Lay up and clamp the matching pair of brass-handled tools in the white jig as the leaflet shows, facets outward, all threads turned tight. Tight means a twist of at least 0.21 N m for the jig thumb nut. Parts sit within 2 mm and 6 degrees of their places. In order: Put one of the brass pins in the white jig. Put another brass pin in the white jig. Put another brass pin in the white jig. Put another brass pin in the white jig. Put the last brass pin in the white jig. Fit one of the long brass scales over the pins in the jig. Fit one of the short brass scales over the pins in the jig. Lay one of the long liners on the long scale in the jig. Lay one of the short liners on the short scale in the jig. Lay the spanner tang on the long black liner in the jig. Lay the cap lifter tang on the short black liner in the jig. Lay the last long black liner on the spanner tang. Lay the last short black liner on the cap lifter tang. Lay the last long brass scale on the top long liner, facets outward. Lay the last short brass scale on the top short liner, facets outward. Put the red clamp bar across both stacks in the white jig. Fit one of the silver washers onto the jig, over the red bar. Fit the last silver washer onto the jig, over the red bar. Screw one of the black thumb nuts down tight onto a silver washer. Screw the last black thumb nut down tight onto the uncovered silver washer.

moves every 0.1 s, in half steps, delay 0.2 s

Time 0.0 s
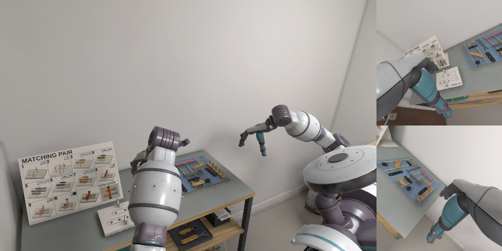C524 R590664551500600500430500571119t521486652i530630654m506630655e709661560 L464647451500600500570500428119t522514652i530370654m506370654e482658337

hold
L500496500
L500478496504500502500
L500450488509498503500
L501420480513498506500e508474487
L504400473517498508500e509464485
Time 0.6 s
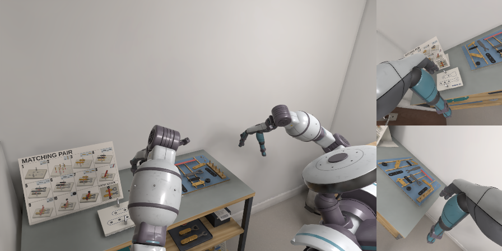C524 R590664552500600500430500571119t521486652i530630654m506630655e709661560 L464642450499600503570503429119t522514652i530370654m506370654e483657337

L505388468518498510500e511460481
L509392466520498509500e511466484
L510404467519498507500e509476485
L509426473514498507500e508478487
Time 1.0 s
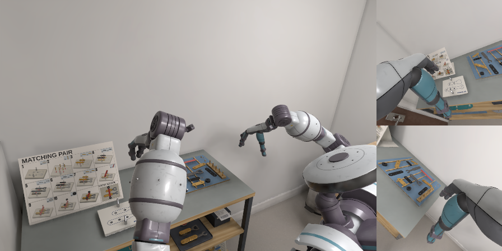C524 R590664551500600500430500571119t521486652i530630654m506630655e709661560 L465620445493598516571516431119t522514652i530370654m506370654e485649334

L505454482508498505500
L502480492504500502500
hold
hold
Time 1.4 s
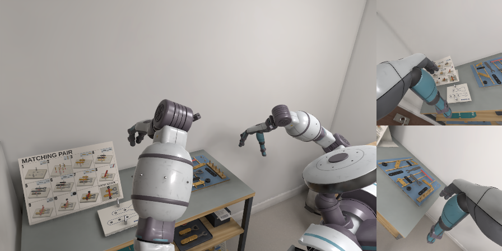C524 R590664551500600500430500571119t521486652i530630654m506630655e709661560 L466608441489597523570524433119t522514652i530370654m506370654e486646332

hold
hold
B504503500
B511509500
B520515500
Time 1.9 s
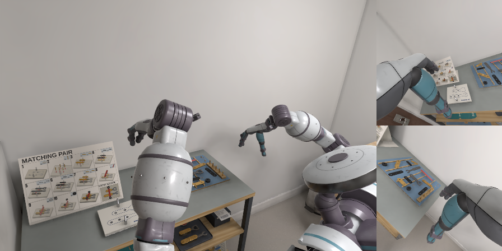C524 R590664551500600500430500571119t521486652i530630654m506630655e708661560 L466609441489597523570524433119t522514652i530370654m506370654e485646332

B528522501
B535527501
B540531500
B543534500
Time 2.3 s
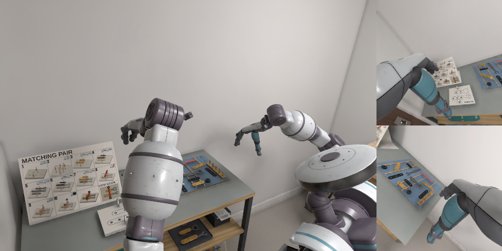C524 R579664553500600500430500571119t521486652i530630654m506630655e695661562 L455608442489597523570524433119t522514652i530370654m506370654e472646333

B545536501
B545536501
B543534501
B539531500
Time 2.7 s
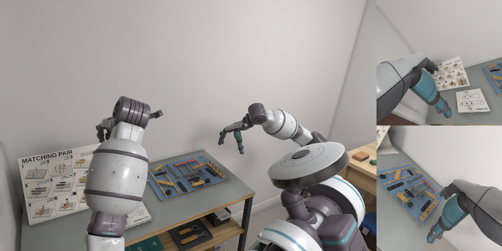C524 R555664556500600500430500571119t521486652i530630654m506630655e671661565 L431609445489597523571524433119t522514652i530370654m506370654e448646336

B535527500
B529522500
B521516501
B512510501
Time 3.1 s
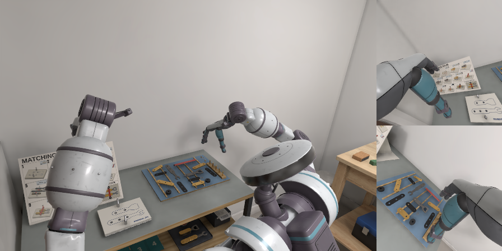C524 R534664559500600500430500571119t521486652i530630654m506630655e651661568 L410609448489597523571524433119t522514652i530370654m506370654e429646339

hold
hold
hold
hold
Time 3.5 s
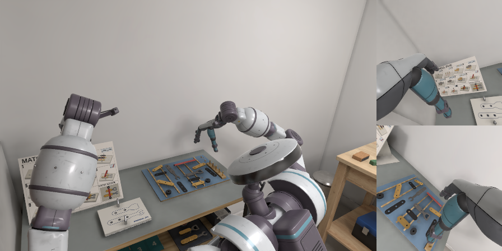C524 R527664559500600500430501571119t521486652i530630654m506630655e647661568 L404609448489597523571524433119t522514652i530370654m506370654e425646339

hold
hold
hold
hold
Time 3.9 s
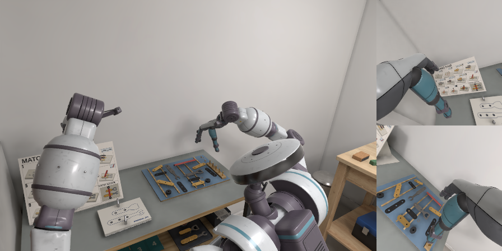C524 R528664559500600500430500571119t521486652i530630654m506630655e647661568 L405609448489597523571524433119t522514652i530370654m506370654e425646339

hold
hold
hold
hold
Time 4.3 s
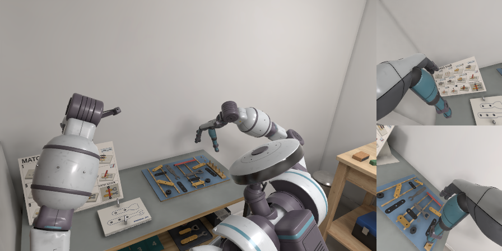C524 R528664559500600500430500571119t521486652i530630654m506630655e647661568 L405609448489597523571524433119t522514652i530370654m506370654e425646339

R499500498498500501500
R497502495495502503500
R495502492493504504500
R491504489490504506500
R489504486487504509500e508498497
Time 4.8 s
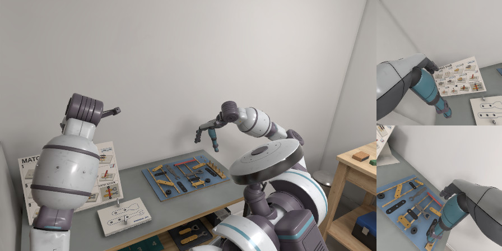C524 R528664559498600497430501572119t521486652i530630654m506630655e647661568 L405609448489597523571524433119t522514652i530370654m506370654e425646339

R489504483483506511500e514498496
R487502480481508512500e512500497
R485504476478510514500e510500496
R481502474474510514500e512502497
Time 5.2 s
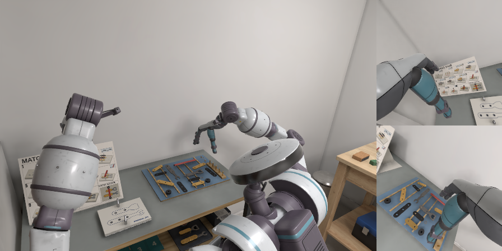C524 R525665555492599487433504574119t521486652i530630654m506630655e649661568 L405609448489597523571524433119t522514652i530370654m506370654e425646339

R482502471470512517500e511504495
R480498468468514516500e512506497
R480498465463516516500e514506496
R479494464459518517500e516502495
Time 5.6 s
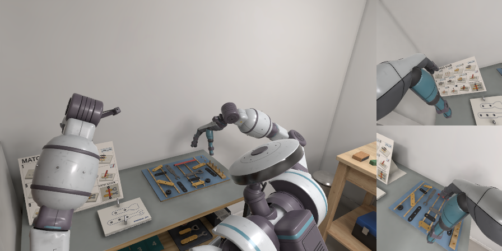C524 R521665548480593470439512578119t521486652i530630654m506630655e651662567 L405609448489597523571524433119t522514652i530370654m506370654e425646339

R479490464456520516500e516502495
R478486466451522517500e517504494
R478482466447522517500e523504492
R481478467444524517500e521504492
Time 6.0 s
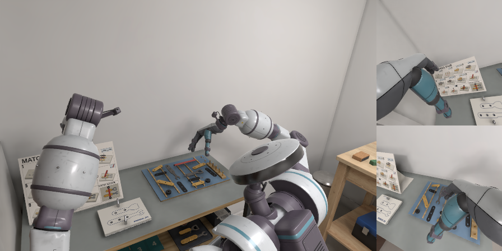C524 R515662539464577447447530579119t521486652i530630654m506630655e654662566 L405609448489597523571524433119t522514652i530370654m506370654e425646339

R482472469440526514500e516504492
R481468474437528512500e519506493
R483466480431528511500e522502490
R485464484427530509500e524500489
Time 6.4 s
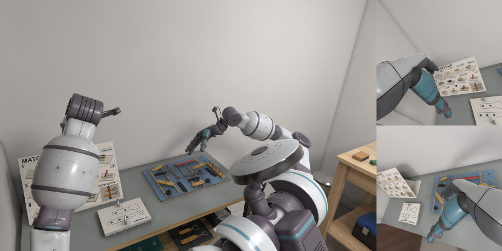C524 R510656532446546429457557570119t521486652i530630654m506630655e658663565 L405609448489597523571524433119t522514652i530370654m506370654e425646339

R486460493423530506500e522504490
R487458499421530503500e521504492
R491460508418530502500e524506489
R492460517415532500500e526504488
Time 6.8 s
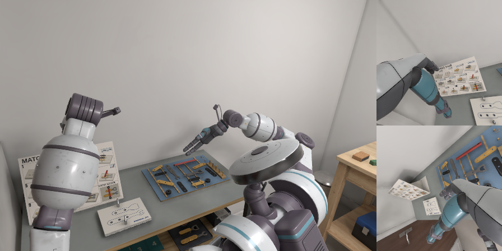C524 R506644529427498432467588534119t521486652i530630654m506630655e662664563 L405609448489597523571524433119t522514652i530370654m506370654e425646339

R493462523412530499500e521506489
R495464529409528499500e521504489
R496462538405528499500e526502488
R495458541403526505500e526498488
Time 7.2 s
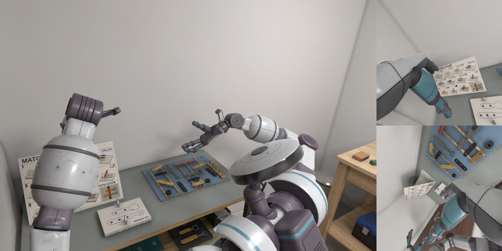C524 R504636534415467458470594487119t521486652i530630654m506630655e667664561 L405609448489597523571524433119t522514652i530370654m506370654e425646339

R496456543407526510500e521494489
R498462549410526512500e520494490
R502470556412526511500e518492491
R505480561413524513500e512496492
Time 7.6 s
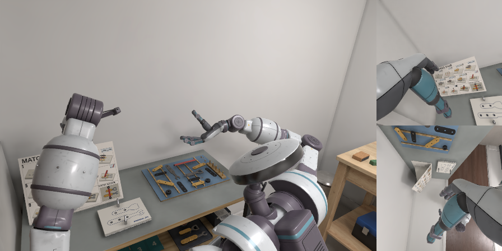C524 R503626545413451505459565436119t521486652i530630654m506630654e671663558 L405609448489597523571524433119t522514652i530370654m506370654e425646339

R505482561413522516500
R503488560413522516500
R503494560414522514500
R506506558417522515500e495490503
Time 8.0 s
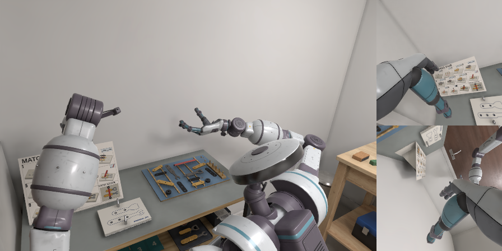C524 R504622560422462550443511419119t521486652i530630654m506630654e673662557 L405609448489597523571524433119t522514652i530370654m506370654e425646339

R511518557417522515500e495492503
R514528555420524516500e495490503 Le500502500
R517540553421526515500e495492503
R521548548425528512500e495490503 Le500500500
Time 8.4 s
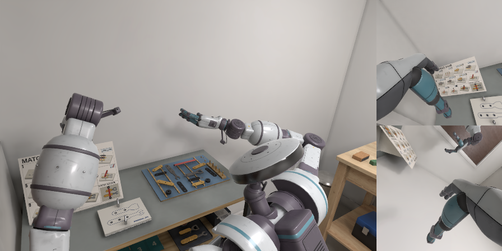C524 R506626574435495575433458439119t521486652i530630654m506630654e672660558 L405609448489597523571524433119t522514652i530370654m506370654e426646339

R525554543428528513500e494492502
R528560537432530513500e495490503 Le500502500
R531566530435532510500e494490502
R535566521440534510500e490492504
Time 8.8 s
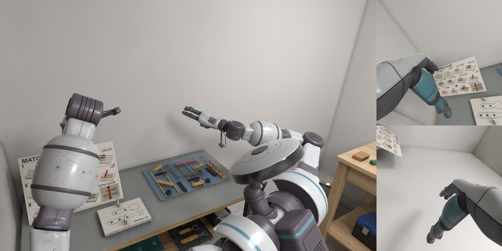C524 R511638585449534579431429485119t521486652i530630654m506630654e671658558 L405609448489597523571524433119t522514652i530370654m506370654e426646339

R535566518443534508500e492488503
R536562520447534506500
R533558526450536503500
R529554531454538503500
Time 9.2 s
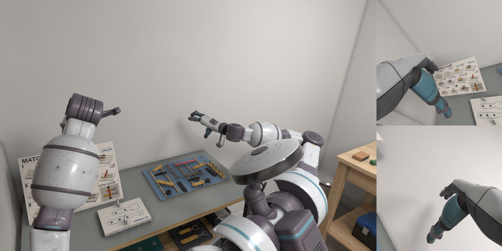C524 R520654589463564568438429534119t521486652i530630654m506630654e670657558 L405609448489597523571524433119t522514652i530370654m506370654e425646339

R525550532458538501500
R523546525460536500500
R524540518463534498500
R525536513466532495500e468502516
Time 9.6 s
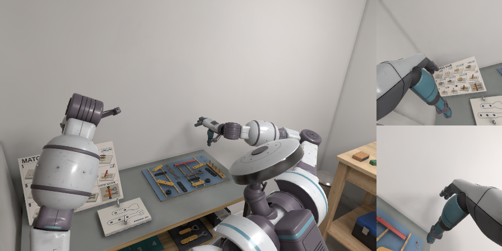C524 R527668595479585548456448573119t521486652i530630654m506630654e665656561 L405609448489597523571524433119t522514652i530370654m506370654e425646339

R521534508469530496500
R519532504473528496500
R518526498476524496500
R516522495478520495500
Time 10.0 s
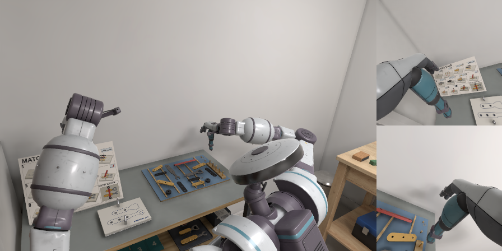C524 R533676596490595530474468591119t521486652i530630654m506630654e660656563 L405609448489597523571524433119t522514652i530370654m506370654e425646339

R516520495482518495500
R514516496485516495500
R511514495487514494500
R508510495488512496500e487504509
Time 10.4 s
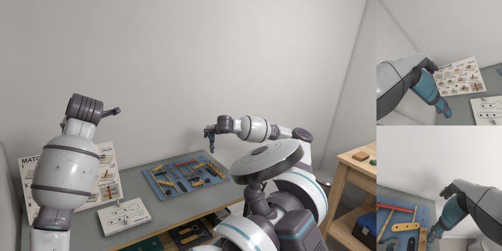C524 R536680595495598519485481597119t521486652i530630654m506630654e657656565 L405609448489597523571524433119t522514652i530370654m506370654e425646339

R507508496491508496500e488508503
R506506498496506498500
hold
hold
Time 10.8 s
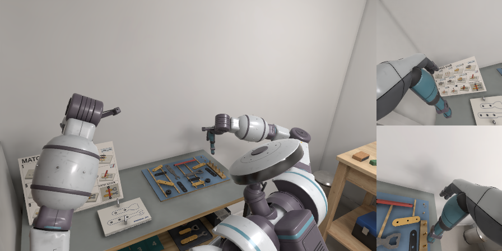C524 R538682593499599511492489599119t521486652i530630654m506630654e655657566 L405609448489597523571524433119t522514652i530370654m506370654e425646339

R499500498497500499500
Ri499500500m500498500
R500500500500500500500i497500500m500476498
Ri494500500m500447482
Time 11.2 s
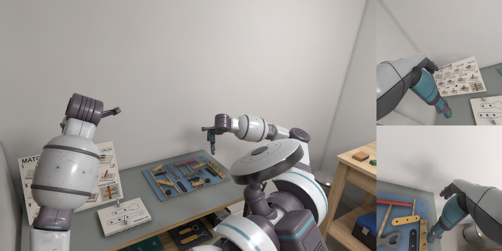C524 R539683593499599510493490599119t521486652i530630654m506630654e654657566 L405609448489597523571524433119t522514652i530370654m506370654e425646339

Ri493500499m502435454
Rm503454449
Rm502481465
hold
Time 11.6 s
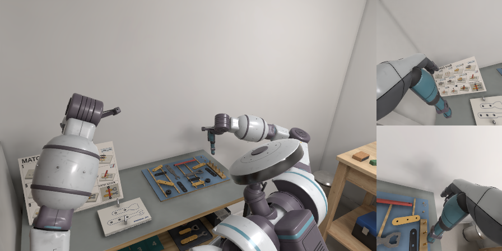C524 R539683593499599510493490599089t521486652i523627654m507564621e655657566 L405609448489597523571524433119t522514652i530370654m506370654e425646339

Rm500498492
Ri500499500m500499494
R500492500500496500500t500503501i500496501
R500478500500488500500t500507501i500494500
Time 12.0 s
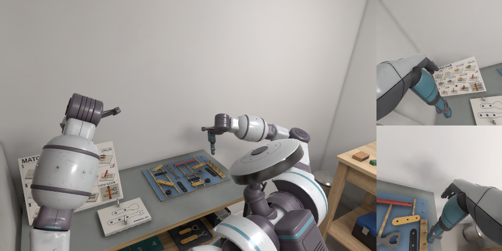C524 R539683593499599510493490599084t521486652i522625654m508554595e654657566 L405609448489597523571524433119t522514652i530370654m506370654e425646339

R503484501500478500500t500510501i499494499
R503508501500468500500t500510501i500493499
R503530501500464500500t500510500i500492499
R504536502500464500500t500510500i500491500
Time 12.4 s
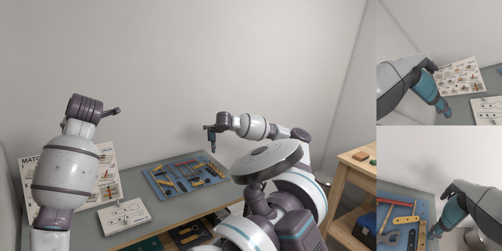C524 R539680593498599510482489598069t522495653i522615655m508554593e659657564 L405609448489597523571524433119t522514652i530370654m506370654e425646339

R501534502498462501500t500510500i500490500
R500534500498462501500t500510500i500490500
R501534502501462502500t500510500i500489500
R501536502501462502500t500510500i500489500
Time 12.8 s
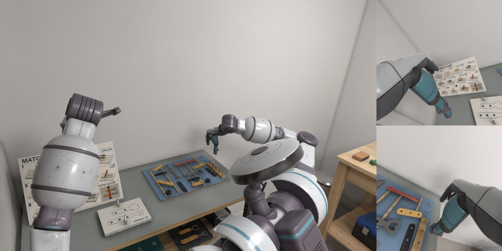C524 R539687593496600509456490589051t522508654i522603655m508554593e668661560 L405609448489597523571524433119t522514652i530370654m506370654e425646339

R501534502498464501500t500510500i501489500
R501534502498464501500t500510500i501489500
R501534502498464501500t500510500i501489500
R502536499498466501500t500510500i501489500
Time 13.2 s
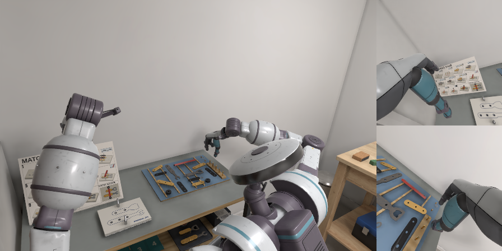C524 R539694593494600508434490574031t522520654i522589655m508554593e674664556 L405609448489597523571524433119t522514652i530370654m506370654e425646339

R502530499498474501500t500510500i501495500
R500524500t500511500i501496500
R500514500t500503499i500495499
R500506500t501512496i502484496m500500497
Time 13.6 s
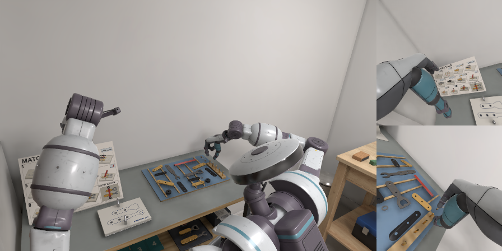C524 R539701593492600506420490559014t522533654i524579655m508554593e677666554 L405609448489597523571524433119t522514652i530370654m506370654e425646339

Rt500502500i499500500m500500501
Rt500502500i500501500m500500501
Rt499494502i499508502
R499508498t499499501
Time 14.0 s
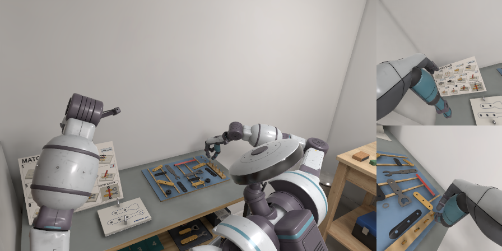C524 R539702593492600506420490559002t522540652i524571654m508554592e678666554 L405609448489597523571524433119t522514652i530370654m506370654e425646339

R496520498t500505499i500497499m500500499
R497528499t500502500i500501500m501500500e504498500
R500530500m500500501
R500520500m500500501
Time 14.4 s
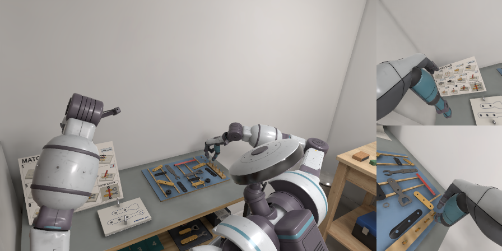C524 R539705593492600506420490559003t522541653i524573654m508554592e678666554 L405609448489597523571524433119t522514652i530370654m506370654e425646339

hold
hold
Rt500501500i499501500
Rt500504500i500498500
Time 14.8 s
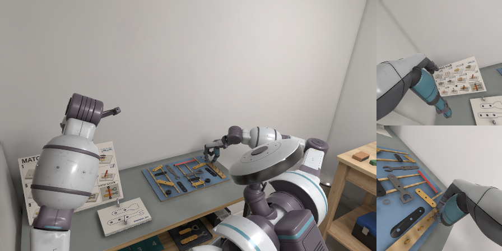C524 R539708593492600506420490559006t521539653i524576655m509554593e678666554 L405609448489597523571524433119t522514652i530370654m506370654e425646339

Rt500506500i500497500
Ri500496500
Rt500505500i500496501
Rt500505500i501496500
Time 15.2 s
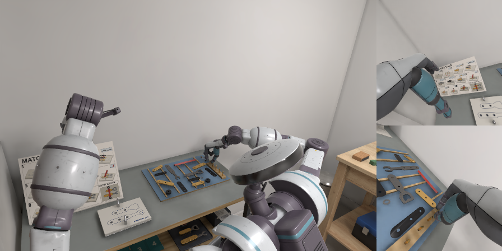C524 R539708593492600506420490559000t521545653i524574655m509554593e678666554 L405609448489597523571524433119t522514652i530370654m506370654e425646339

Rt500505500i501495500
Rt500501500
Rt501505498i501493498m500500498
Rt501511496i502488496m500499496
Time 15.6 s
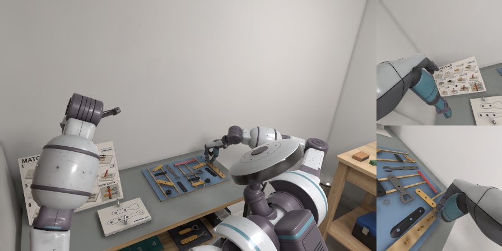C524 R539708593492600506420490559000t521548654i525571656m509554593e678666554 L405609448489597523571524433119t522514652i530370654m506370654e425646339

Rt501515495i502486495
R500490500m500500496
R500476500t502515495i502486495m500500496
R494456494m500500496
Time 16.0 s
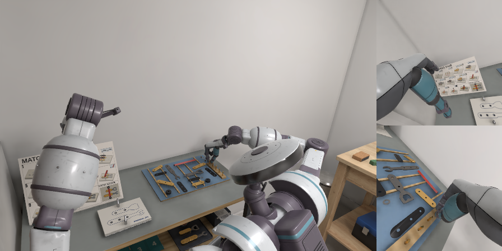C524 R539708593492600506420490559000t521549653i525569655m509554589e678666554 L405609448489597523571524433119t522514652i530370654m506370654e425646339

R484440486t503514495m500500496
R462438467
R440452443500502500500m500500496
R423472428500504500500e429484538
